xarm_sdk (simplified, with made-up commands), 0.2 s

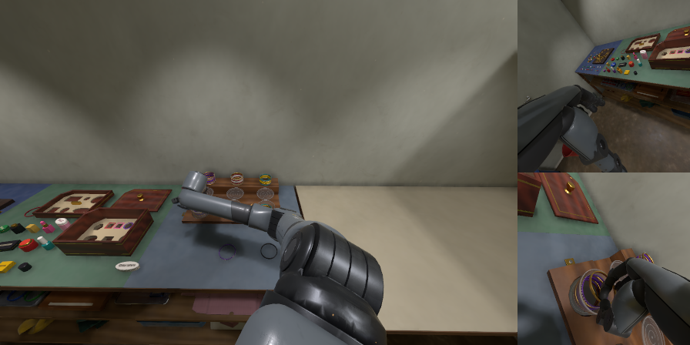R 621 -458 69, -13 -9 -99, 86 -51 -6, 0, tips 17 39 107, 24 52 109, 6 45 64, -14 43 57. L 537 274 382, 0 0 -100, -100 0 0, 96, tips 17 13 122, 29 -106 123, 6 -107 125, -18 -107 121. Base. Head -60 33. Camera 95 -77 642, 42 -73 -55, -87 -50 0
right.set_servo_cartesian([620.5, -457.6, 69.1, -176.5, 8.3, 59.5])
right.set_gripper_position(0)
right.move_thumb(17.2, 38.5, 107.3)
right.move_index(24.4, 51.9, 108.9)
right.move_middle(5.6, 44.9, 63.8)
right.move_ring(-13.5, 42.6, 56.9)
left.set_servo_cartesian([537.0, 273.6, 382.4, 180.0, 0.0, -90.0])
left.set_gripper_position(850)
left.move_thumb(16.9, 12.7, 122.0)
left.move_index(29.1, -106.0, 123.5)
left.move_middle(5.6, -106.9, 124.6)
left.move_ring(-18.0, -107.0, 121.0)
base.move(0.0, 0.0, 0.0)
head.move(-60.0, 33.1)

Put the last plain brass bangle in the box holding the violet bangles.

right.set_servo_cartesian([620.4, -458.3, 61.7, -176.7, 8.5, 59.5])
right.move_thumb(19.0, 44.2, 104.3)
right.move_index(24.5, 47.5, 106.0)
right.move_middle(5.6, 44.9, 63.7)
right.move_ring(-13.4, 42.6, 56.8)
left.set_servo_cartesian([536.8, 273.5, 382.5, 180.0, 0.0, -90.0])
